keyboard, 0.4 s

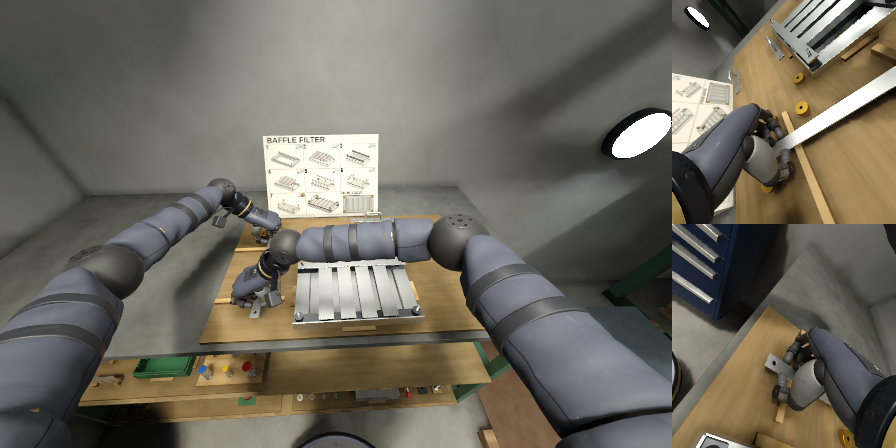R -200 528 294, 0 100 0, -100 0 -5, 8, tips 18 29 107, 18 62 109, 6 43 71, -10 40 62, -22 39 57. L -208 528 513, 0 100 0, -100 0 -5, 8, tips 17 -29 107, 18 -62 108, 6 -43 71, -10 -40 62, -21 -39 57. Base. Camera 1402, 0 65 76, 100 0 0

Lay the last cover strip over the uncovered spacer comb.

R> d59 r43 s16 q12 x8 thumb 1 3 -1 index 1 -2 -1 middle 0 1 -1 ring 0 1 -1 little 0 1 -2 L> d13 r44 s23 q12 x8 thumb 0 -4 -2 index 1 4 -2 middle 0 0 -3 ring 0 0 -2 little 0 -1 -3
